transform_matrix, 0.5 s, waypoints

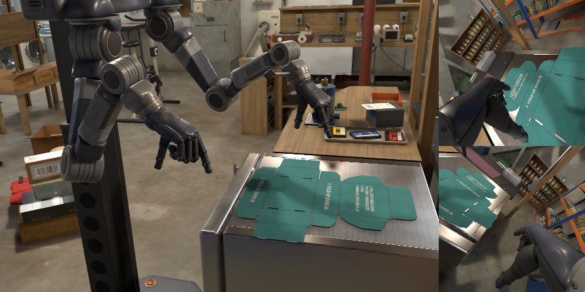R 346 -353 1056, 0 0 -100, 100 0 0, 72, tips 15 -12 123, 15 105 124, 6 44 75, -10 40 66, -21 39 60. L 591 41 1022, 1 5 -100, -85 53 1, 71, tips 15 12 123, 15 -104 124, 6 -44 75, -10 -40 66, -21 -39 60. Base. Camera 693 -1168 1438, -28 89 -36, 96 29 -5
right matrix: 0.000 1.000 -0.002 0.346 1.000 0.000 0.002 -0.353 0.002 -0.002 -1.000 1.056; gripper: 0.072; thumb: 0.015 -0.012 0.123; index: 0.015 0.105 0.124; middle: 0.006 0.044 0.075; ring: -0.010 0.040 0.066; little: -0.021 0.039 0.060
left matrix: -0.532 -0.847 0.015 0.591 -0.845 0.532 0.048 0.041 -0.049 0.013 -0.999 1.022; gripper: 0.071; thumb: 0.015 0.012 0.123; index: 0.015 -0.104 0.124; middle: 0.006 -0.044 0.075; ring: -0.010 -0.040 0.066; little: -0.021 -0.039 0.060
base: 0.000 0.000 0.000

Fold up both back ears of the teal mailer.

right matrix: 0.000 1.000 -0.001 0.346 1.000 0.000 0.001 -0.353 0.001 -0.001 -1.000 1.057; index: 0.015 0.106 0.124
left matrix: -0.877 -0.467 0.113 0.621 -0.465 0.884 0.044 0.058 -0.120 -0.014 -0.993 1.033; index: 0.016 -0.106 0.124; ring: -0.010 -0.041 0.066; little: -0.021 -0.038 0.060
